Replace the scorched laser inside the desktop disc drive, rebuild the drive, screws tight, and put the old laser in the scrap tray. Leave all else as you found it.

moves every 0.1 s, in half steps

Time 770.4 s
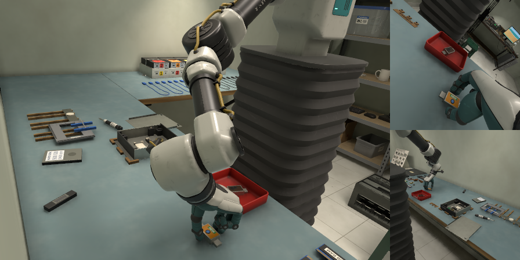C523 R518601362500600500580500560036t515521624i524572625m507572625r490540566l479539560e511517415

Rt500505500i500496500m500495500
hold
Rt500505500i500496500m500495500
Rt500504500i500496500m500495500
Rt500504500i500496500m500495500
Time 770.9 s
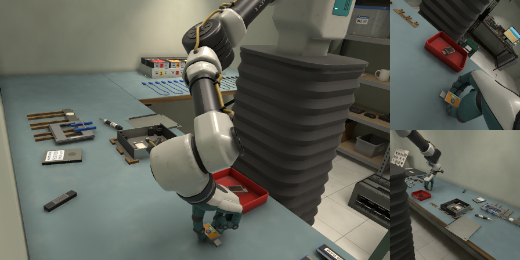C523 R518601362500600500580500560025t515527625i524566625m507566626r490540566l479539560e511517415

Rt500499500i500496500m500499500
Rt500504499i500499500m500498499
Rt501512497i499497499m499495498r500501498l500501498
Rt502520494i499494498m499491497r500500497l501500497
Rt502521494i499491497m499490496r500500497l501500497
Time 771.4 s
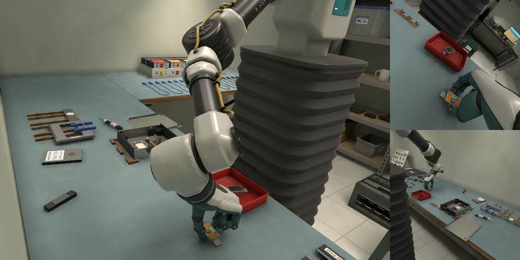C523 R518601362500600500580500560022t516529624i524565625m506565625r490540564l479539557e511517415

Ri499490497m500489496r500500497l501501497
Rt501519494r500500497l501500497
Rr500500497l500500498
Rr500500497l500500498
hold
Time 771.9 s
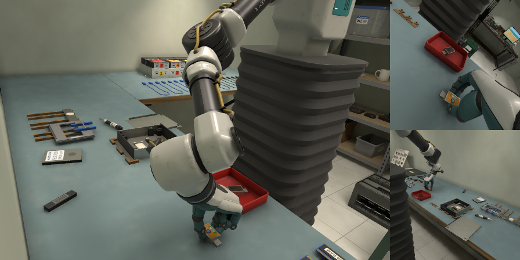C523 R518601362500600500580500560021t515529624i524565625m507564625r490540559l479540554e511517415

R502492502r500501498l500501498
R502486502
R502472502
R502456502r499501499l500501499
R500438502
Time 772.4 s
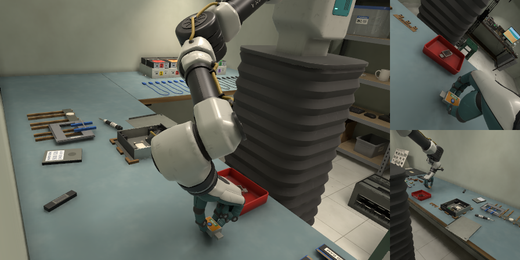C523 R518595362500600500580500560021t515529624i524565625m507565625r490541557l478541552e507513416

R500424504
R502432504r500501499
R504462504
hold
hold
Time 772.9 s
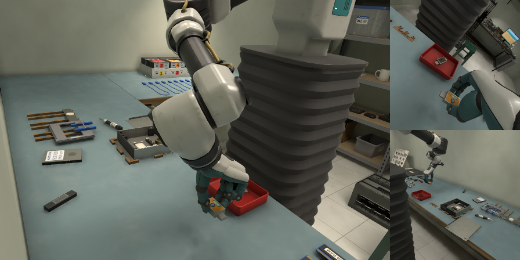C523 R518585363500600500580500560021t515529624i524565625m507564625r490542556l478541551e498501416

hold
hold
R504490512501500524500
R507486522502498548500
R511488524500502554500
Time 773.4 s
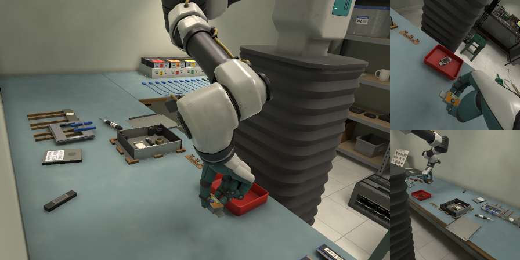C523 R518584365479598501578516560021t515529624i524565625m507564625r490542556l478541551e496498416

R515496519494510550500
R519498515487516542500
R522498511483520537500
R526500507479526531500
R532500503475532527500
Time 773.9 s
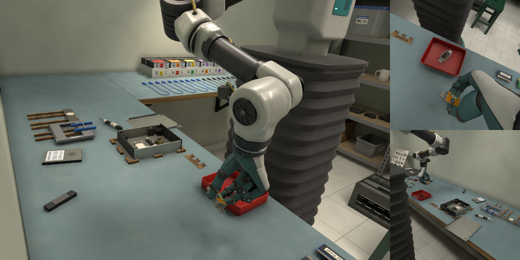C523 R522584368446584496576551541021t515529624i524565625m507564625r490542556l478541551e495501420

R536498501471536521500
R540498497469540515500
R544500492466546509500
R548498490464550503500
R550496486464554497500
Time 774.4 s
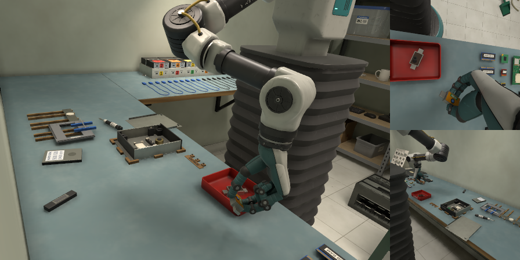C523 R532583366437577497577563492021t515529624i524565625m507564625r490542556l478541551e497511428

R551496484464556493500
R555498480464560487500
R557496480465562483500
R557496478465564479500
R557496476467566477500
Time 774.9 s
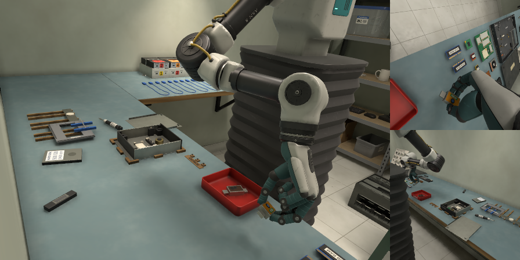C523 R547583361449586504563541434021t515529624i524565625m507564625r490542556l478541551e507527436

R557496476469568473500
R557496474469570471500
R555496474471568471500
R555496474471568471500
R553496476473566471500
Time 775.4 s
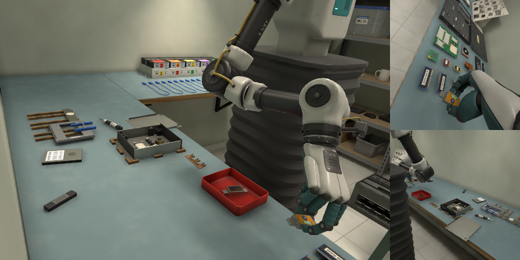C523 R562583354478597503515507401021t515529624i524565625m507564625r490542556l478541551e525542444

R547498478475560473500
R530498487483538483500
hold
hold
hold
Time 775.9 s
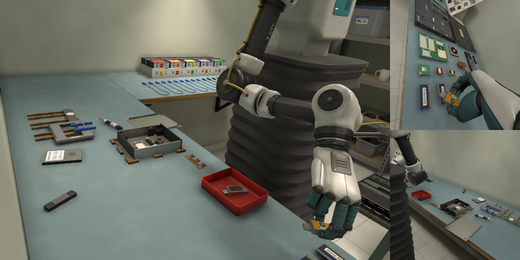C523 R567583351488599498493497400021t515529624i524565625m507564625r490542556l478541551e536546447

hold
hold
R502498500
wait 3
B499500498
R502498502500502500500 B497500490
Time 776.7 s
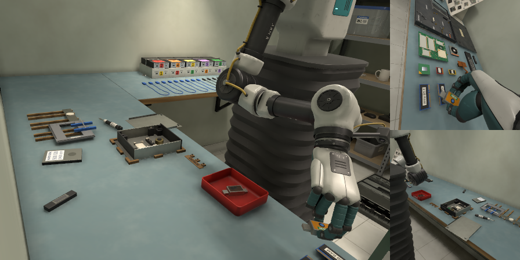C523 R567584351488599498493497400021t515529624i524565625m507564625r490542556l478541551e536546447

B495499480
R500496504500500500500 B492499469
B489499459
B486499450
B484498442
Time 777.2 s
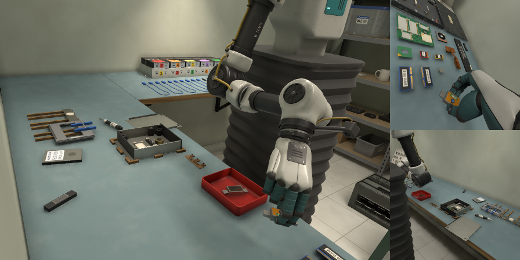C523 R547584360488599500480497402021t515529624i524565625m507564625r490542556l478541551e528546459

B482498434
B481499428
B480499425
R504496501 B479499422
B478499421
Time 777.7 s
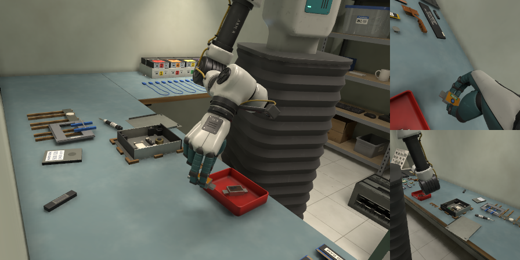C523 R509584387488599503454497411021t515529624i524565625m507564625r490542556l478541551e518546487

B478499421
B479498422
B481499427
B481499431
B483499436
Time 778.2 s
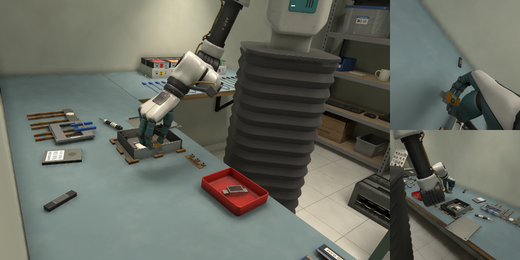C523 R478584425490599506431497428021t515529624i524565625m507564625r490542556l478541551e515546519

B485499444
B487499452
B490499462
B493499472
B495499483
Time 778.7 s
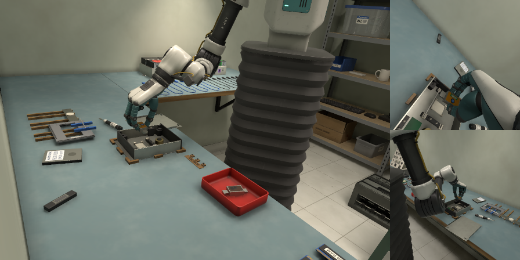C523 R466583452491599508420497440021t515529624i524565625m507564625r490542556l478541551e518546537

B498499493
hold
hold
hold
hold
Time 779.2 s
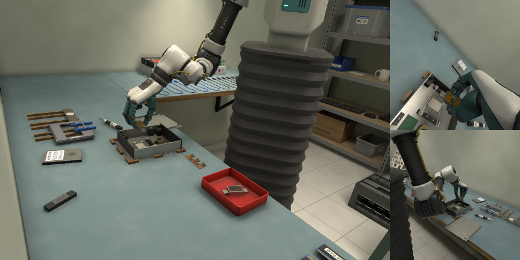C523 R465584453491599508419497441021t515529624i524565625m507564625r490542556l478541551e518546538

hold
R501522508508502506500
R502548514515504510500
R505560507515502510500
R507556498511500509500
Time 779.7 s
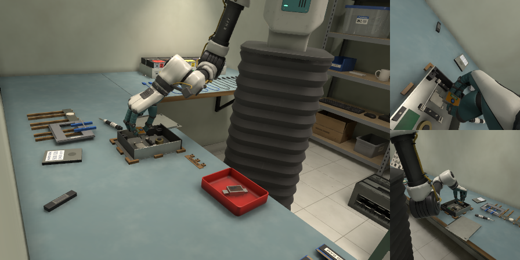C523 R465592455486598516418498442021t515529624i524565625m507564625r490542556l478541551e523548536

R507538495
R507520495
R504506495
hold
hold
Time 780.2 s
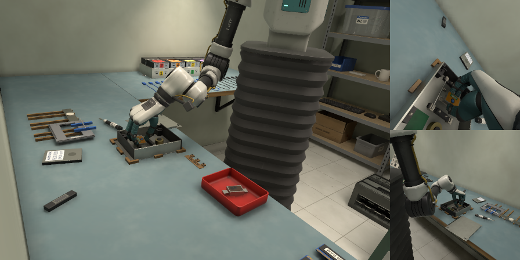C523 R466598454484597518418497442021t515529624i524565625m507564625r490542556l478541551e527549533

hold
R502498497
R502500494498498499500
R503500492
R505500494
R507500495
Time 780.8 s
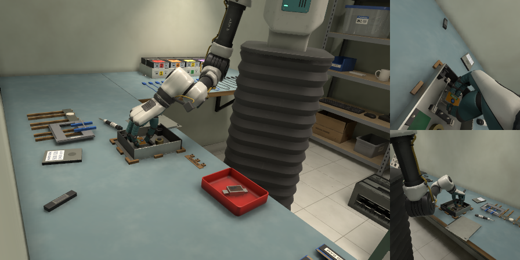C523 R467599453485597517419498442021t515529624i524565625m507564625r490542556l478541551e527549532

R505498494
hold
hold
R502498501
hold
R503498500498500499500
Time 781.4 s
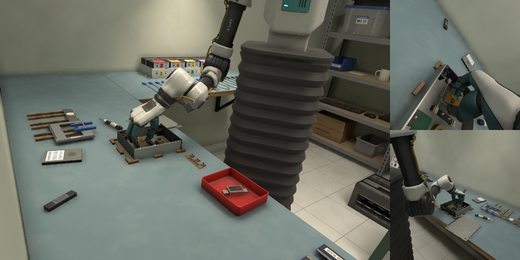C523 R467599453485597517419498442021t515529624i524565625m507564625r490542556l478541551e527549532

R501498498497500498500
R501500498494500495500
R500502500491500493500
R500502503487500490500
R500500503485500490500
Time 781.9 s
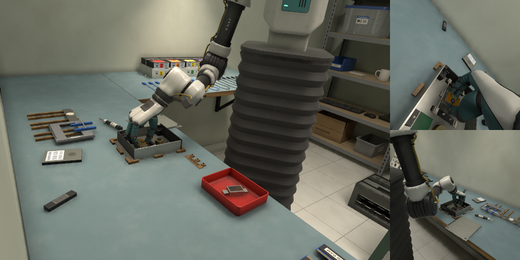C523 R467600453491599509419498442021t515529624i524565625m507564625r490542556l478541551e525549535

R500500503483500489500
R499500502483500489500
R499502502485500490500
R500500500492500494500
R503498500497500498500
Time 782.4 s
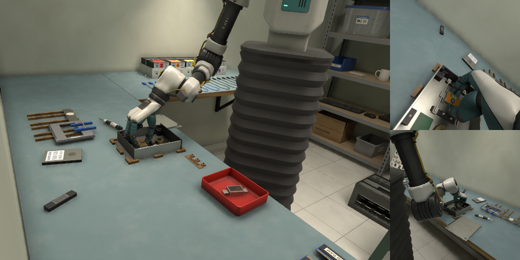C523 R466600453499600497418497442021t515529624i524565625m507564625r490542556l478541551e520547542

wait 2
R501500498t501514496i499493498m499492497r500501499
Rt500505499i500498499m500497499r500501500
Rt500499500i500501500m500501500r500499500
Rt500497500i500503500m500503500r500499500
Rt500496500i500504500m500504500
hold
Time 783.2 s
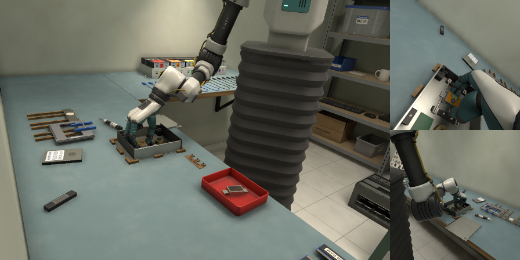C523 R467600453499600497418497442027t515526624i524568625m506567625r490542556l478541551e520546542

Ri500501500m500503500
Rm500503500
Rm500504500
Rm500504501
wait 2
R501490498t500498500m501504501
R501480498
R501466498t500499500m500501500
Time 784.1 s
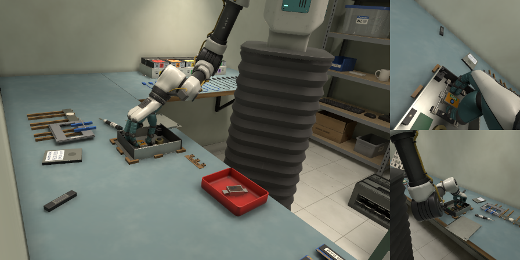C523 R467599453498600497419497442032t515523624i524569625m507572626r490542556l478541551e520546543

R503454500r500499504l500499503
R503448500i500501500m499499499
R503452500r500499507l501497504
R501468498m500499500l501499505
Rr500500504
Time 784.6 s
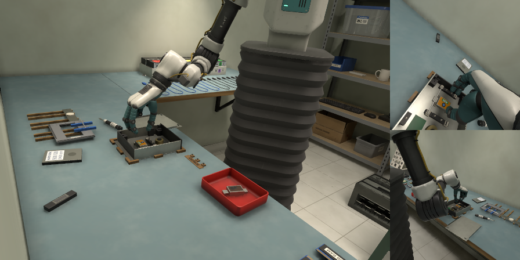C523 R467588453498600497418497442032t515523624i524570625m506571625r490540563l479539556e516545544

Rr500500502
Rr500500502l500500502
hold
Rt500497501i499505502m499496498
Rt500486502i497517502m499483486
Rt500474501i496528500m499474467
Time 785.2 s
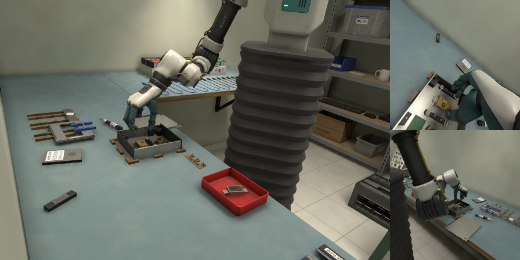C523 R467588453499600497419497442041t514514626i522582627m506558616r490540566l479539560e516545544

Rt501470498i495528497m500481462
Rt501478497i494518497m501492470
Rm501499482
Rt500496499
Rm500500495
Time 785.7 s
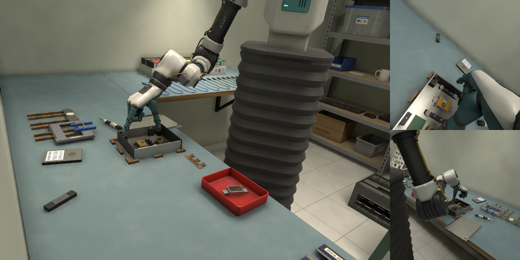C523 R467588453499600497418497442071t515488623i515603624m506544576r490540566l479539560e516545544

hold
R494498501t500505502i500495501
R458498515499500494500t500512502i500488501
R416500533499502489500t500512501i500489500
R391500541498502486500t500511500i500493498
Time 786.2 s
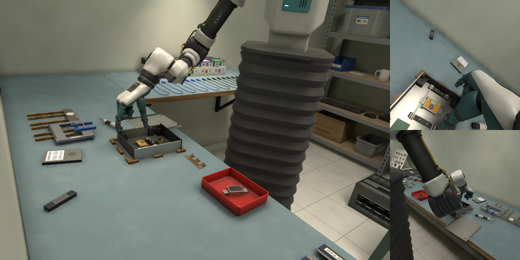C523 R455588458504600497418501443053t515500626i516590626m506544574r490540566l479539560e505539548

R391500541498502486500i500492489
R395498540497502488500t499503497i500488482
R395498540497502488500t500507492i501490484
R395498540499502489500t500512484i501491492
R396500538499502489500t500510485i501490499
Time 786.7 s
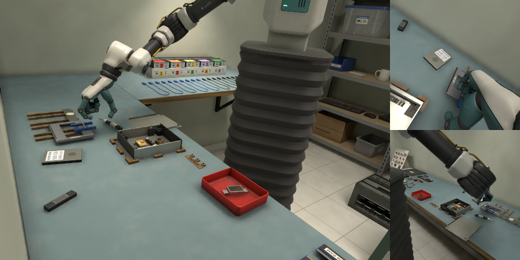C523 R427589468516599495418510444031t516514613i516574607m506544574r490540566l479539560e482518552

R406512535499502489500t500510489i501488500
R424522529497502490500t501509496i501488500
R459518516t502511499i501495500
R489504504t502509500i501495500
Rt501507500
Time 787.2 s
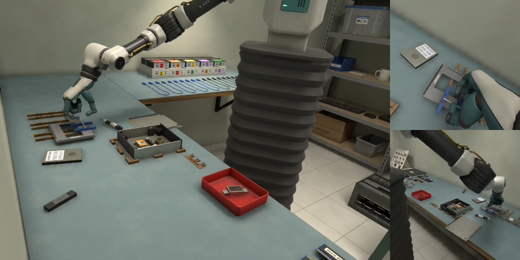C523 R413593473521597493418514444010t518528607i518561608m506544574r490540566l479539560e478517545

Rt500507500i500497500
Rt499497499i500497499l500500499
Rt500500498i501495498m500500497r500500497l500500498
Rt500502500i499500500m500500501r499500500l501500500
Rt501503501i500501501m500500501r500500501
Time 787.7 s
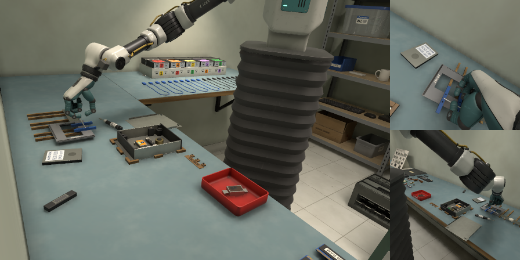C523 R413593473521598493418514444004t517532606i518558607m506543573r490540565l479539559e478517545

Rt500504501l500500501
Rt500501499i500499499
Rt500502500i500501500
Rt500501500
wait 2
R503530500
R506558499500502500500
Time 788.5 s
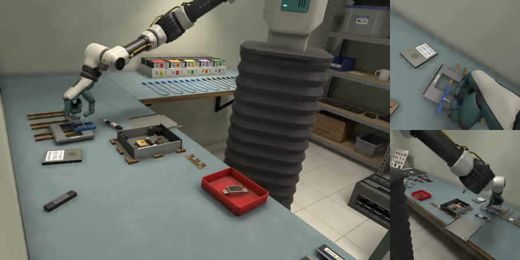C523 R413595473521598493418514444002t518535607i519560608m506544574r490540566l478539560e479519543

R507548498
R504514498
hold
hold
R503496500
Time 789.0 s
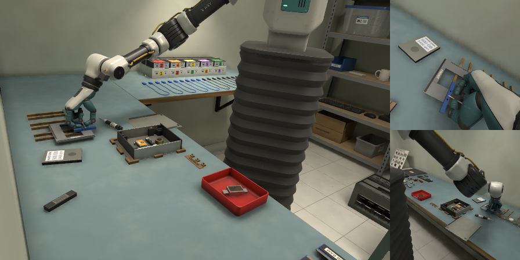C523 R414601473521597493418514445002t518535607i519560608m506544574r490540566l478539560e482523540

hold
Rt500504500i500495500
hold
Ri500495500
Rt500502500i501495500
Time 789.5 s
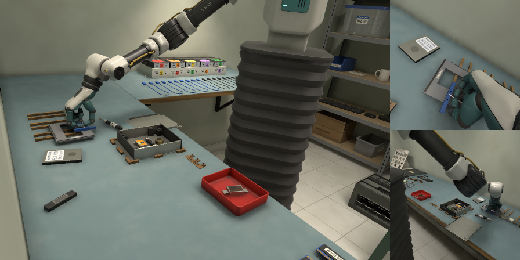C523 R414601473521597493418514445000t518538607i519555608m506544574r490540566l478539560e482523539

hold
Rt500503500
Rt500501498i500498498
Rt500503497i500496497m500500498r500500497l501500498
Rm500500497
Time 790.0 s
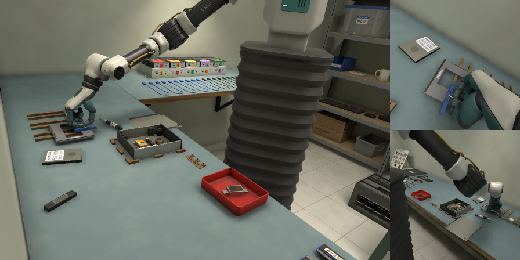C523 R414601473521597493418514445000t518539606i519552607m506544573r490540565l479539558e482523539

Rt501503499m500500497r500500497l501500497
Rt501504498i501496498m500500497r500500497
Rm500500497r500500497l501500497
Rm500500497r500500497
hold
R503496500m500500497r500501497l500500498
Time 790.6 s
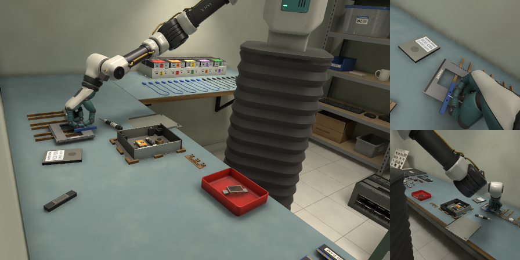C523 R414601473521597493418514445000t518539606i520551607m506544568r490540560l480539554e482523539

R503494500
R503492500m500500497l500501498
R503490500m500500497r499501498
R503486500
R502480501
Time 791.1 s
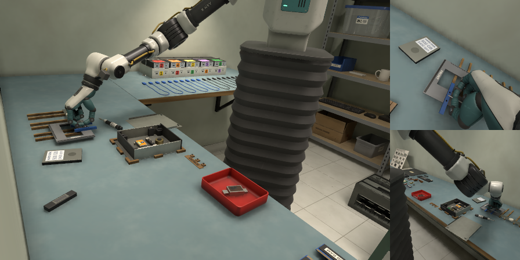C523 R414600473521597493418514445000t518539606i520551607m506544563r490541557l479540552e482522540

R502474501m500501499r500501499l500501499
R503466500
R503456500
R503460500
hold
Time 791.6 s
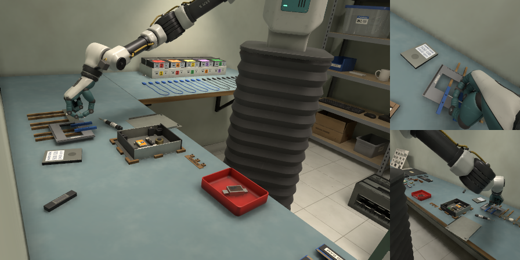C523 R414592473521598493418514445000t518539606i520551607m506545562r490542556l478541551e478516546

R503492500
R503496500
hold
R518492496500486500500
R546484490500464500500
R571482484500444500500
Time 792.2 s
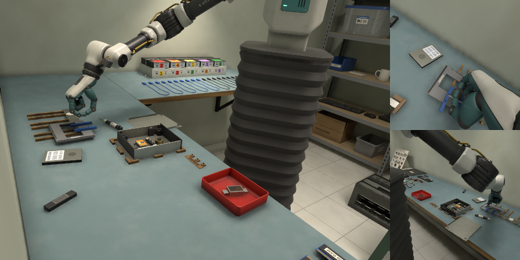C523 R418590472522597495424514436000t518539606i520551607m506545562r490542556l478541551e477514548

R583486482500432500500
R587492480500428500500
R587496480501428498500
R587496480501428498500
R589496478498428499500
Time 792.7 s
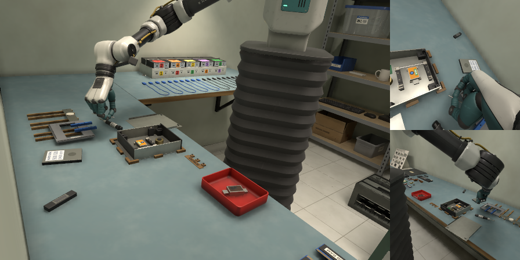C523 R439589468520598510477515404000t518539606i520551607m506545562r490542556l478541551e475510550

R589496478498428499500
R590496479500428497500
R590496479501428498500
R589498481500428500500
R571522484500442500500
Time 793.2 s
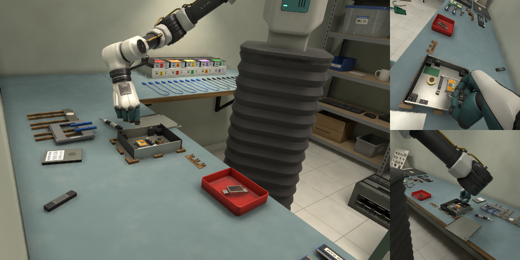C523 R462589463510598520541514410000t518539606i520551607m506545562r490542556l478541551e481520543

R540564491500466500500
R518572496501486498500
R506538499
hold
hold
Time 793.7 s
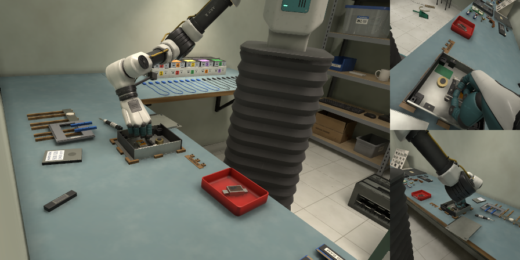C523 R467601462508597522555514418000t518539606i520551607m506545562r490542556l478541551e489531535

hold
hold
R503504500500504500500
R502510501500506500500
R502510501
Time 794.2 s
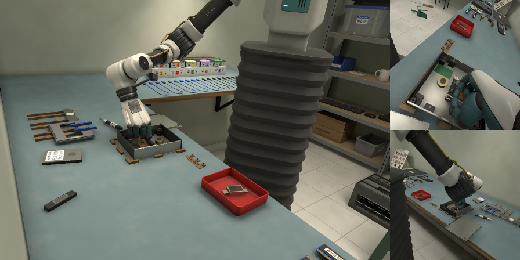C523 R467602462508597521553514416000t518539606i520551607m506545562r490542556l478541551e490531535

R502506501500502500500
hold
hold
hold
R501498498500498500500
R502498497500496500500
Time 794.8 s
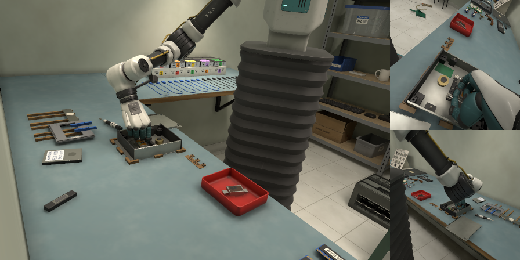C523 R467603462508597521553514416000t518539606i520551607m506545562r490542556l478541551e490531535

R502500497
R503502500
hold
hold
hold
R502498501
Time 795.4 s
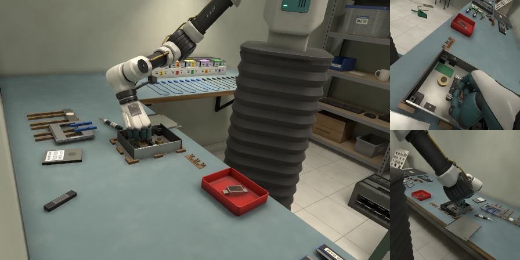C523 R467604462508597521554514417000t518539606i520551607m506545562r490542556l478541551e491532534

R502500501
hold
hold
hold
Rt501502499i500498499
Rt500499500i500499500
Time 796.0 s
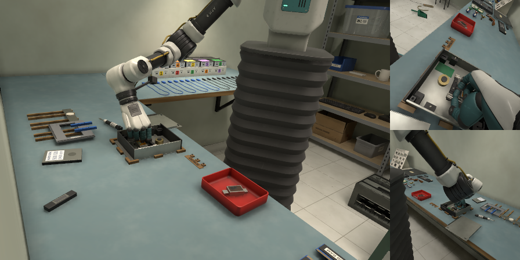C523 R467604462508597521554514417000t518539606i519551608m506545562r490542556l478541551e491532534

Rt500498500i500502500
Rt500495500i500505500
hold
Rt500499500
hold
hold
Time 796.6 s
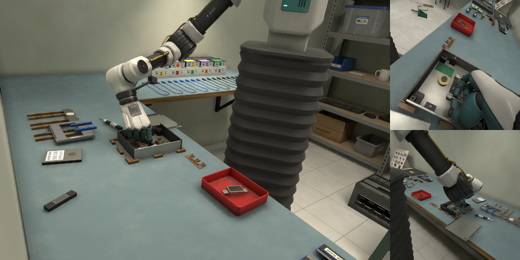C523 R467604462508597521554514417000t518536606i519556608m506545562r490542556l478541551e491532534

hold
hold
R501490498
R503480500
R503468500i500503500m500500502r500499501l500499501
R502458501t500499500i499503500m500499506r500497503l501498503
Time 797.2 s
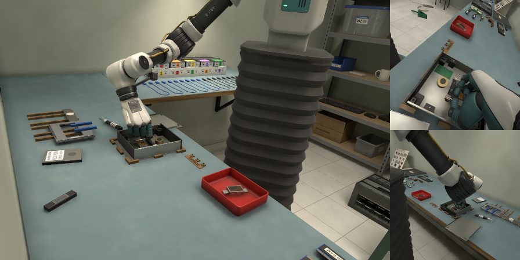C523 R467600462508597521554514417000t518536606i519558608m506545564r490541557l478541552e489531536

R500454500m500498507r500499506l500499505
R503456500m500499507r500500505l500499504
R503472500t500499501m500500506r500499504
Rm500501503r500500502l500500502
Rm500500502r500500502l501500502
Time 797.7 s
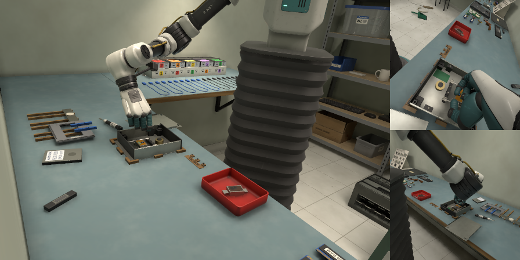C523 R467593462508597521554514417003t518534606i518559608m506543573r490540563l478539557e485526539

Rm500500501r500500502
Ri500500501
Rt500497504i499505506l500500501
Rt500485514i497518515
Rt501471518i497535516r500500501
Rt497460511i498535509l500500501
